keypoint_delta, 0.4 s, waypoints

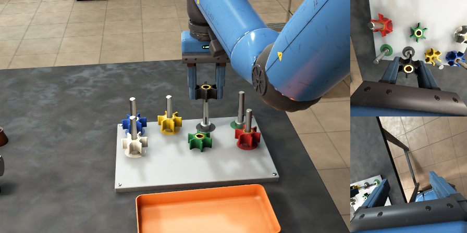R 355 400 902, -18 94 29, 98 20 -5, 94. L 51 472 880, 0 100 0, -100 0 1, 44. Camera 571, -1 52 86, 100 3 0

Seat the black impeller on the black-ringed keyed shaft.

R500500500 L500510499510500500491500501
